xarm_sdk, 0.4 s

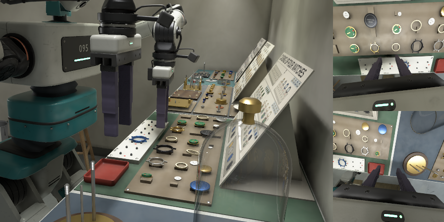R 419 -317 143, 0 0 -100, 8 -100 0, 60. L 397 19 50, 0 -1 -100, 19 -98 1, 49. Base. Camera 675 -837 332, -29 92 -27, 95 31 4
right.set_servo_cartesian([419.3, -317.2, 143.5, -179.8, -0.1, 4.6])
right.set_gripper_position(395)
left.set_servo_cartesian([396.8, 18.8, 50.0, 179.7, 0.1, 10.9])
left.set_gripper_position(328)
base.move(0.0, 0.0, 0.0)

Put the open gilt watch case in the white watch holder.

right.set_servo_cartesian([419.3, -317.2, 143.0, -179.8, -0.1, 4.6])
left.set_servo_cartesian([427.8, 68.8, 50.3, 180.0, -0.1, 15.7])
base.move(0.1, -0.1, 0.0)
